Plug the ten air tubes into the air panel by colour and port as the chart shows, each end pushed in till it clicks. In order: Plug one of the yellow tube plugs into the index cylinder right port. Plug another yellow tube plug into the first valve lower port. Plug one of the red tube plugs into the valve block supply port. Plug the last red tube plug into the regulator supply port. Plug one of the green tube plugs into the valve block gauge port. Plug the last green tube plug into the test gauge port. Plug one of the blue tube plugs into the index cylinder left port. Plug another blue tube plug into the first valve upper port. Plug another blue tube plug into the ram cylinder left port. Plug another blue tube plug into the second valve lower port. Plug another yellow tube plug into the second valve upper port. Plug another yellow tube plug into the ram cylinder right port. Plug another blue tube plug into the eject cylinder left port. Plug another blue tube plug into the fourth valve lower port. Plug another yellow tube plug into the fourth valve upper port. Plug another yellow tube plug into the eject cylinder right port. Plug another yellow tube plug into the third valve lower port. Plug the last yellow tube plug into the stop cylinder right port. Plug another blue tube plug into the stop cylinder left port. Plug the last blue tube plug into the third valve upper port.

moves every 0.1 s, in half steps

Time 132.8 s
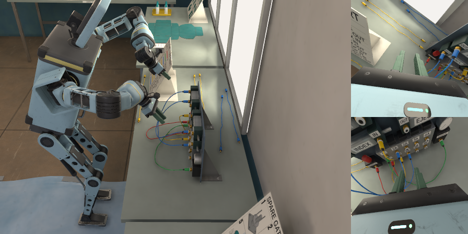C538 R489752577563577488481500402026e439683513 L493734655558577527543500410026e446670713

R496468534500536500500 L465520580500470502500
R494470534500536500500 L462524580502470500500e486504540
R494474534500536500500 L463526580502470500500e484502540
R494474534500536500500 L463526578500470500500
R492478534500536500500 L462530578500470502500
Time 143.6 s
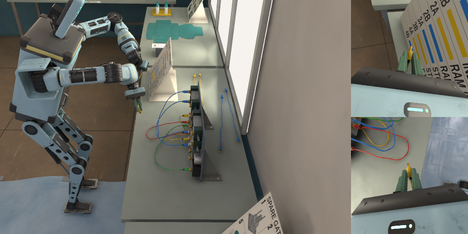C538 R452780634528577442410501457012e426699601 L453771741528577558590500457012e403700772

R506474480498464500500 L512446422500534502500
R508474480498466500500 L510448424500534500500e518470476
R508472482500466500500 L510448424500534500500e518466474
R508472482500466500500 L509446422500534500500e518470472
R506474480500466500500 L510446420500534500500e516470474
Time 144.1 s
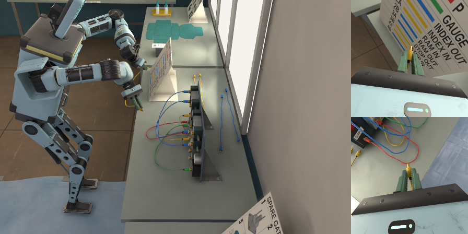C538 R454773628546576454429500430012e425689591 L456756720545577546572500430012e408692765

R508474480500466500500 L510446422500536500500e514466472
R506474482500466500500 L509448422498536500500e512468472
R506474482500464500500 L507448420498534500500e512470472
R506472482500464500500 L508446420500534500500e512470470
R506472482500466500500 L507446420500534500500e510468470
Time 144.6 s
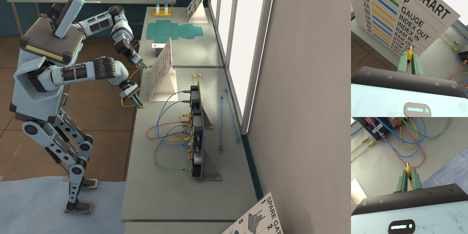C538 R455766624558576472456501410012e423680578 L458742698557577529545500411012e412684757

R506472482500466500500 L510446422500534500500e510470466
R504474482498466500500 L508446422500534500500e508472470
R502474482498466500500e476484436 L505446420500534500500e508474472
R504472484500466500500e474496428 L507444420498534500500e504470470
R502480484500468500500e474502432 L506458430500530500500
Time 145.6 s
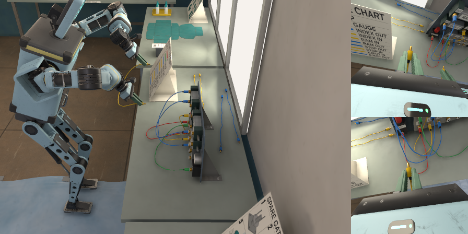C538 R456756617565576501501500400012e412676550 L461721668564577500501499400012e415673744

L500498500
R500500500500500500500
hold
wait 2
B502497500
B506491500
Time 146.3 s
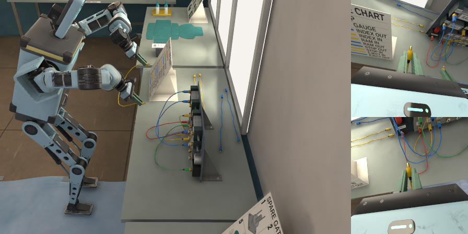C538 R456755617565576501501500400012e412676549 L461721668564577500501499400012e415673744

B511485500
B515480500
B519475500
B522470500
B524467500
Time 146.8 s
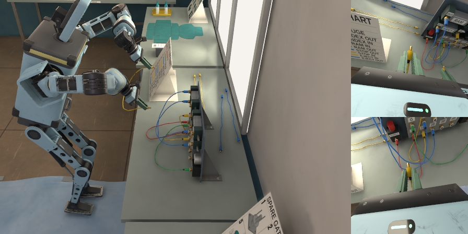C538 R464755607565576501501500400012e421676538 L468721658564577500501499400012e424673732

B525466500
B526465500
B525465500
B524466500
B523469500
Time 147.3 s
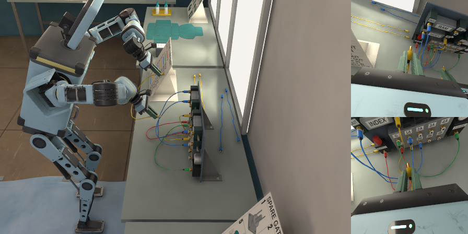C538 R479756586565576501501500400012e435676519 L484721637564577500501500400012e438673713

B521472500
B518476500
B514481500
B509487500
B505493500
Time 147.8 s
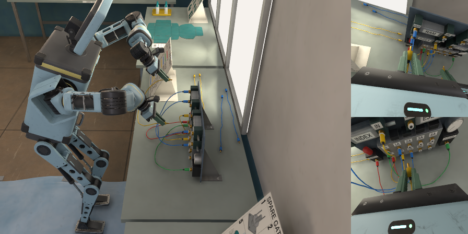C538 R488756574565576501501500400012e444676507 L493721625564577500501500400012e447673701

hold
hold
hold
hold
hold
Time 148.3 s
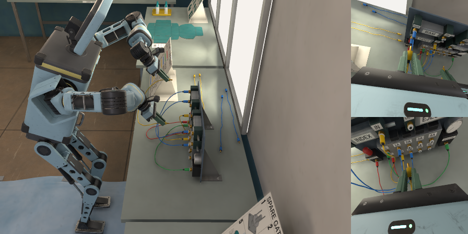C538 R488755574565576501501500400012e444676507 L493721625564577500501499400012e447673701

hold
hold
R512514500 L506506492
R526530500 L512514480
R540546500 L518524468
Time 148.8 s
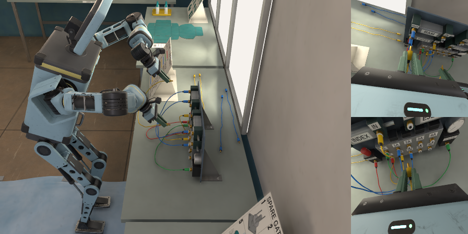C538 R491759574565576501501500400012e445679507 L494723623564577500501499400012e448674699

R548556500 L520528460
R550560500e518560506 L524530458
R546558498500500500500 L524530458
R540548498 L522528462
R532538500 L518524466
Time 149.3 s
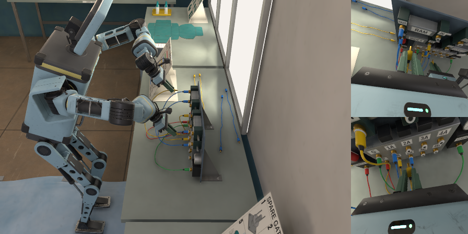C538 R503772574564576501501500400012e450692510 L500730613564577500501500400012e453679687

R522524502 L512516474
R512514500 L508512482
R506506500500500500500 L506506492
hold
hold
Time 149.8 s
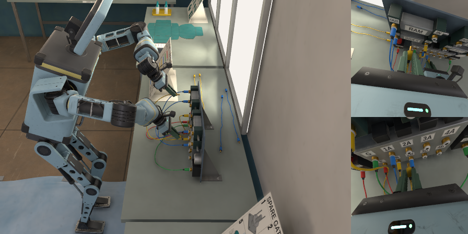C538 R507777574565576501501500400012e451695512 L503733607564577500501499400012e454681683

L500500502502500500500
hold
hold
R510498494
R520498490
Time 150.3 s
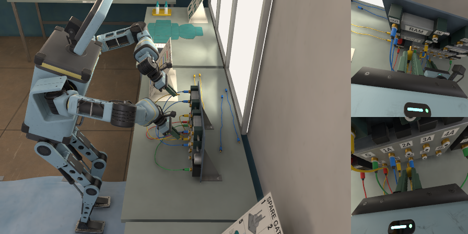C538 R508777573564576501501500400012e451695511 L503733608564577501501500400012e454681683

R522498490
R518500492
R516500494
R512500498
R512500502e504492510
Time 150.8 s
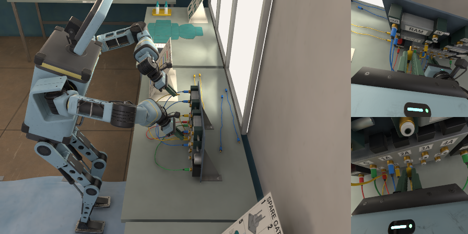C538 R513777572564576501501500400012e451695511 L503733608564577501501500400012e454681683

R512500502e504494510 Le498492500
R514498500
R514498500
R512500500 L500500498
hold
R510500500
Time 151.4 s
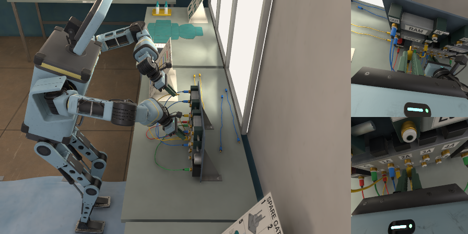C538 R515777572564577500501500400012e451694513 L503733607564577501501500400012e454680682

hold
R512498500
R520496498
R530494498500500496500
R532492496500500492500
R538490494
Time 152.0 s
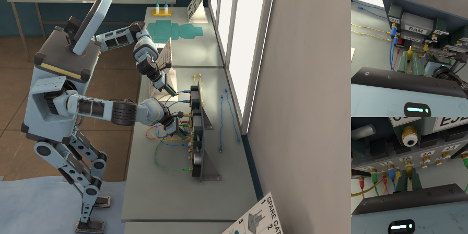C538 R516777572563577501501500400012e452695513 L502733607564577501501500400012e454680682

R544488494500500490500
R544488494
hold
R538488494
R520494498500502492500
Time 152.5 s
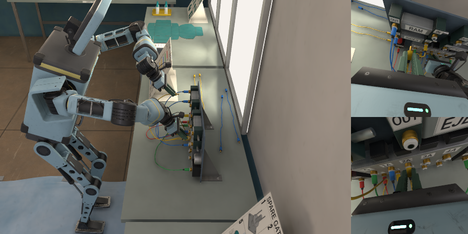C538 R517777572563577501502500400012e452695513 L502733607565576501501500400012e454680682

R502498500500502496500e500496500
R498500500
hold
hold
hold
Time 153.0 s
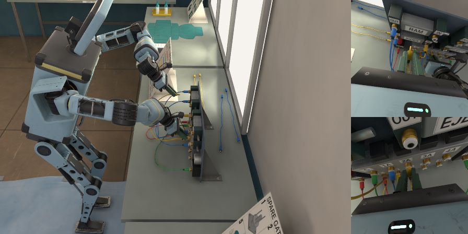C538 R517777572564577501501500400012e452694513 L503733608564577501501500400012e454680682

hold
hold
R498500502
hold
hold
R496500502500500500514
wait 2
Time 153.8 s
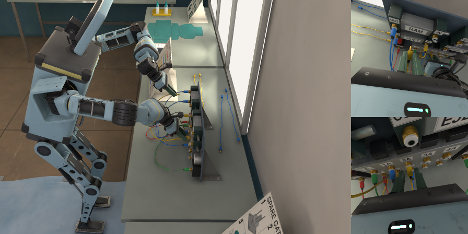C538 R517777572564577501501500400026e452695513 L503733608564577501501500400012e454680682

R502500498
R498496498 L500498510
R490486500 L498494528
R478472500 L498490552
R468462500 L496486570
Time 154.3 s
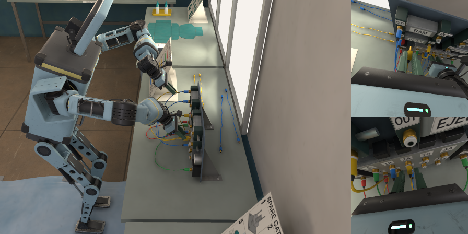C538 R514774572565576501501500400026e451693512 L503732613564576501501500400012e453679688

R458450502e486464484 L494488548
R448440502e480454478 L490490492e500488496
R444436496e476454474 L488494442500500500500e510490446
R442436488e472456470 L489498414e514496422
R444446474e466464460 L495498406e511498412
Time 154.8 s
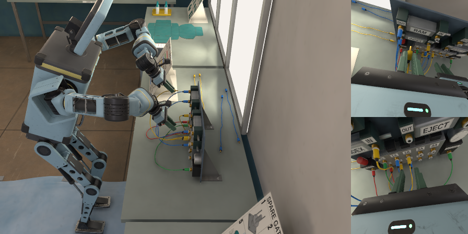C538 R500758571565576501501500400026e445682505 L500730609564577501501500400012e453678685

R446468454e456480444 L497498406e507502408
R454488440498500502500 L503504414e503508418
R464500438e452522434 L512518426e502518428
R474504448e456532442 L522530448e502524450
R482506460 L530536476e504526472
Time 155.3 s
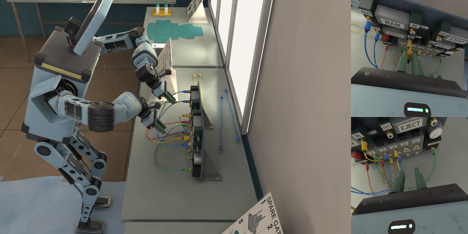C538 R489754557564577500501500400026e433683489 L503733588564577501501500400012e455681663

R490502476 L528530496
L518522502
L510510502
hold
L500500500
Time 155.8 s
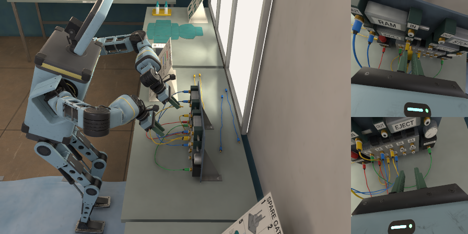C538 R488755554564577500501500400026e430684486 L507738588564577500501500400012e455685662

hold
hold
L500500500
hold
hold
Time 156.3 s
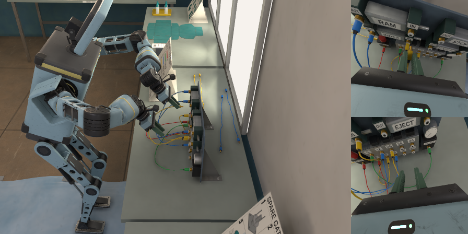C538 R488755554564577500501500400026e430684486 L507738588564577500501500400012e455685662

hold
hold
hold
hold
hold
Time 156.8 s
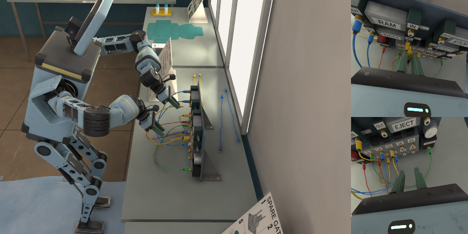C538 R488755554564577500501500400026e430684486 L507738588564577500501500400012e455685662

L512498504
L522498508
L526498510
L524498506
L518498502
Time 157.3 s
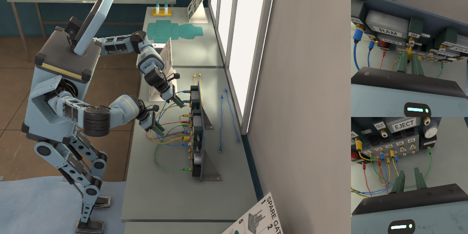C538 R488755554564577500501500400026e430684486 L512738589564577500501500400012e456686663

L512500500
L510500500
L512500500
L516500500
L516500500
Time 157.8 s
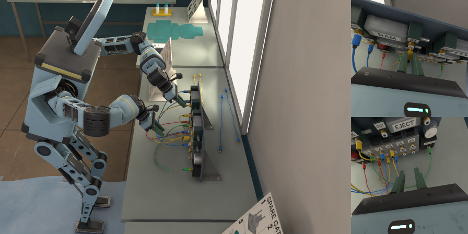C538 R488755554564577500501500400026e430684486 L516738589564577500501500400012e456687662

hold
hold
L508500500
hold
L508500500
L518500504500500496500
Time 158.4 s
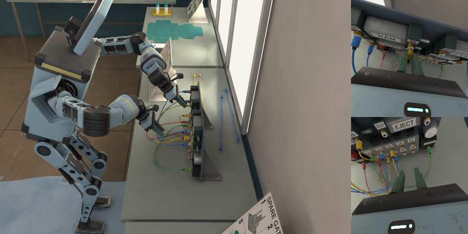C538 R488755554564577500501500400026e430684486 L516738589564577500501500400012e456687661

L528498506500500494500e498496502
L536498510500500494500
L542496512500500492500
L544496514
L546496516
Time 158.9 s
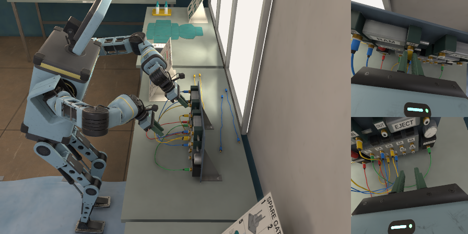C538 R487754554564577500501500400026e430684486 L518738589564577499499500400012e456687661

L548496516
L544496514
L524498506500496494500
L504500500500496496500
L498500498
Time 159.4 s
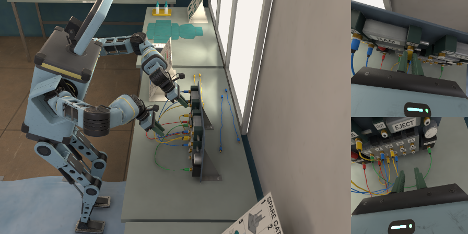C538 R488755554564577500501500400026e430684486 L518738589564577500500500400012e456687661

hold
L500500500500500500500
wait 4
L498500498
hold
hold
L496500498500500500514
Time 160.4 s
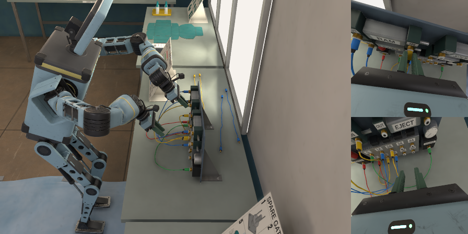C538 R488755554564577500501500400026e430684486 L518738589564577500501500400012e456687661

hold
hold
hold
R502494494500504500500 L496494502
R506484484500512500500 L488484502
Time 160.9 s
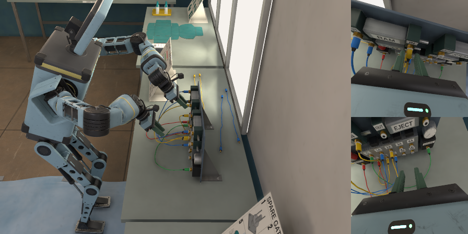C538 R488754554564577500500500400026e430684486 L517738589564577500501500400026e456687661

R508470472500520500500 L476470502e496474508
R510460462500528500500 L462456506500496500500e492460512
R512452454500534500500 L460458520500486500500
R514448450500536500500 L470478542500474500500
R514450450500538500500 L482500558500466500500
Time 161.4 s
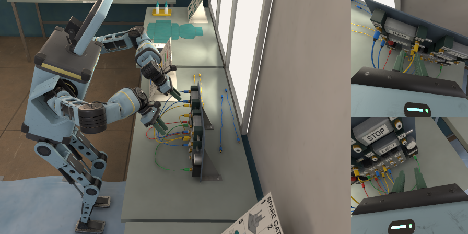C538 R491742542561577481470500405026e427679485 L508729595564576509514500401026e454679664

R516450452500538500500e494474504 L492510564500462500500
R514452456500538500500e498474508 L492514562500462500500
R512454460500538500500e502476512 L490514562500462502500
R510458466500538500500e506476516 L488514562500462502500
R512458472500536500500 L482512562500462500500
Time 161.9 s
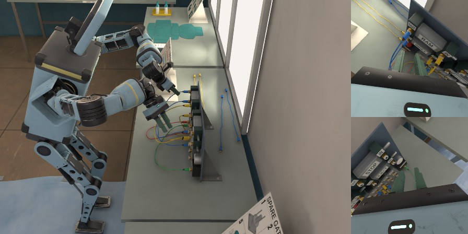C538 R495731531552577462441500419026e427673488 L506732611557577528545500411026e455680669

R512462478500536500500 L476512562500462500500
R512468484500538500500 L470516562500462500500e500500522
R512470492500538500500 L462514560500462500500e496486520
R510474500500538500500 L456512560500462500500e492472516
R510478506500538500500 L450514560500462500500e490466518
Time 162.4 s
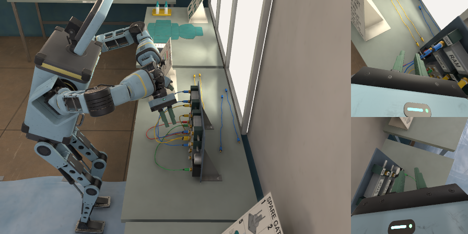C538 R498721528533577446415500448026e433668496 L495736629542577548576499435026e454678675

R510480512500536500500e518490528 L444512560500462500500e484458516
R510484518500536500500e532492550 L436514560500462502500e484460518
R510488522498538500500 L430514558500462502500e482460518
R512484526498538500500e530486562 L428512558500462500500e484470524
R510488526500536500500e524482564 L426514558500462502500e486474526
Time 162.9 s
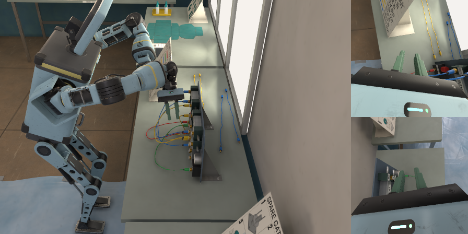C538 R501717533512577437402500481026e441666511 L477740645523577560594500465026e450667680

R508486524500534500500e520488558 L432512554500464502500e484472524
R508490522500530500500e520500548 L440510546500470500500e486482526
R506494516500524500500e516504538 L450508536500476500500e494496526
R504494512500518500500e510496530 L464504526500482502500e494498522
R502496508500510500500e504494520 L478504516500488502500
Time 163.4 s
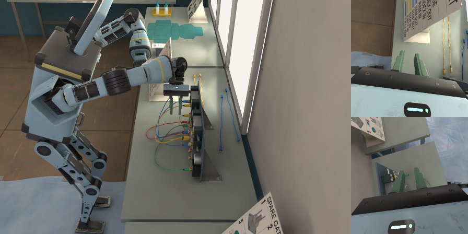C538 R503715538497577436400500504026e446664523 L463742656508577564599500488026e447664687

hold
R502500500
hold
hold
hold
L500500502
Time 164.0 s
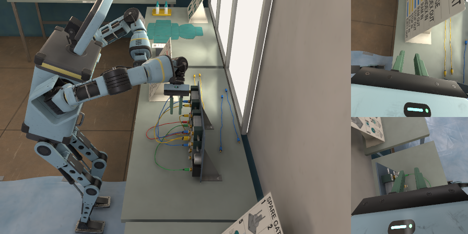C538 R503715538497577436400500504026e446664524 L463742656507577564599500489026e447664687

R500498500 L502500502
hold
R502500500
hold
hold
hold
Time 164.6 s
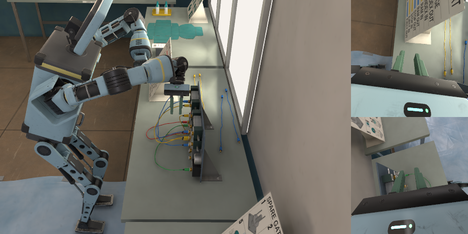C538 R503714538497577436400500504026e446664524 L463742656507577564599500489026e447664688

B505503500
B513508500
B523513500
B532518500
R506502502 B540523501
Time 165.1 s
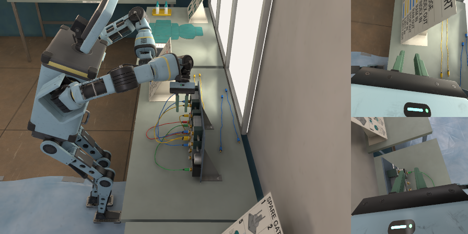C538 R512714543497577436400500504026e455664530 L471742661507577564599500489026e455664693

R502500502500502500500 B547526501
R502500502 B552529500
B556531500
B558532500
B558533501
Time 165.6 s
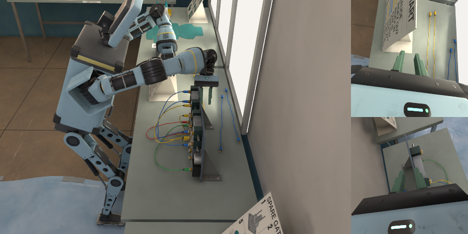C538 R541714560497577436400500505026e484664546 L500742678507577564599500489026e484664709

B557532501
B554530500
B550528500
B544525500
B537521501
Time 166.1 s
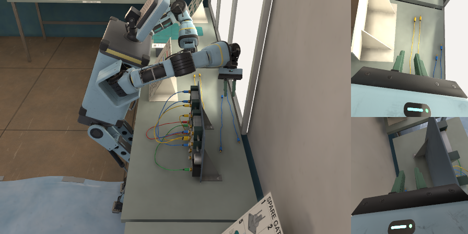C538 R568715575497577436400500505026e512664562 L527743693506577564599500489026e512664726

B529516500
B520511500
B510506500
hold
hold
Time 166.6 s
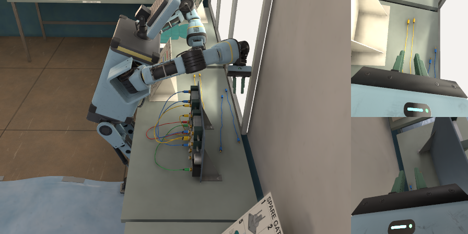C538 R579715582497577436400500505026e522664568 L539743700506577564599501489026e521664731

hold
hold
hold
hold
hold
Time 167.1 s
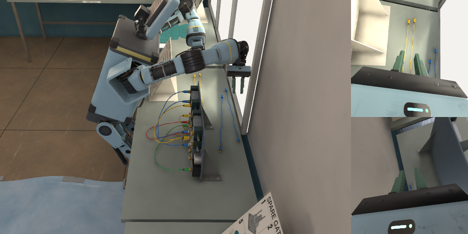C538 R579715582497577436400500505026e521664568 L538742700507577564599500489026e521664731

hold
hold
hold
L518512498
L538526496
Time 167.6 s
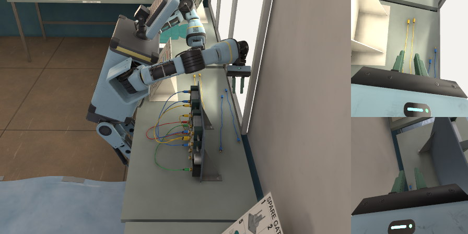C538 R579714582497577436400500505026e521664568 L539743699507577564599500490026e522664731

L556542496
L570550496
L578556494
L582558492
L584560492e520550460
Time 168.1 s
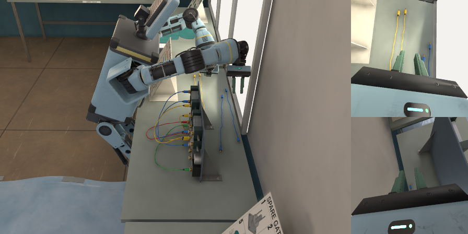C538 R579714582497577436400500505026e521664568 L556755698506577564599501490026e528677725

L584560492
L584560492
L582562494500502498500e514578464
L566568500e510584472
L546572508e506582484
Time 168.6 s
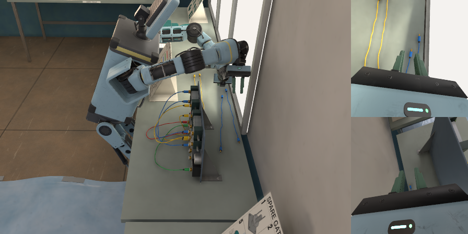C538 R579714582497577436400500505026e521664568 L579774697506577564599501490026e532696714

L524568514e502570498
L510556514e500550504
L504538510
L500526506
L500510504
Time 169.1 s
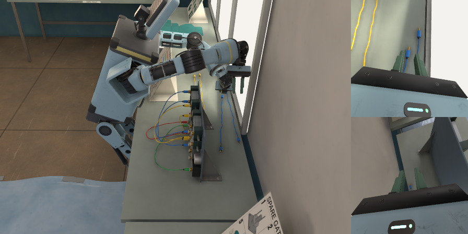C538 R579715582497577436400500505026e521664568 L583786700507577564599500489026e532708714

hold
hold
hold
hold
L500518506
L500536512
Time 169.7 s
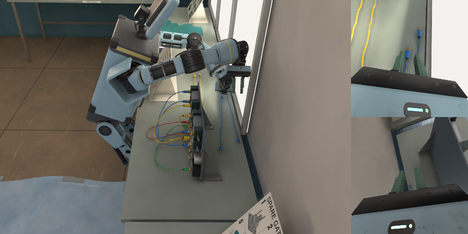C538 R579714582497577436400500505026e521664568 L583790701507577564599500489026e532709714

L500544514e496542504
L502542512e494540502
L500536508e496530498
L500528504
L500518502
